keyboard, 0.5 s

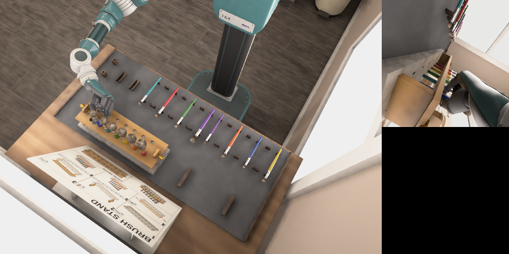R -266 966 409, -16 21 -96, 99 3 -16, 1, tips 15 36 125, 16 59 126, 7 44 66, -10 42 58, -21 41 53. Base. Camera 1083, 5 92 38, 100 -6 0

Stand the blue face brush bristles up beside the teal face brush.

> e5 x1
